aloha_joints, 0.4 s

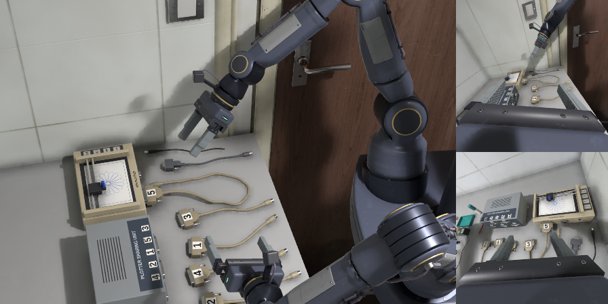R joints 2 22 -4 108 44 16 118, 565 -189 194, 63 37 -69, 27 -93 -25, 76. L joints 21 31 0 104 65 73 23, 485 144 230, 24 -96 -17, -93 -18 -32, 110. Torso joints 502. Camera 604 1092 1468, -7 -70 -71, -100 8 2
[0.369, 0.545, 0.007, 1.810, 1.140, 1.276, 0.404, 1.00, 0.040, 0.381, -0.062, 1.886, 0.771, 0.277, 2.061, 0.69, 0.502]

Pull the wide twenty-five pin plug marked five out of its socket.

[0.370, 0.545, 0.007, 1.810, 1.140, 1.277, 0.403, 1.00, -0.223, 0.674, -0.338, 1.738, 0.652, 0.147, 2.256, 0.69, 0.502]
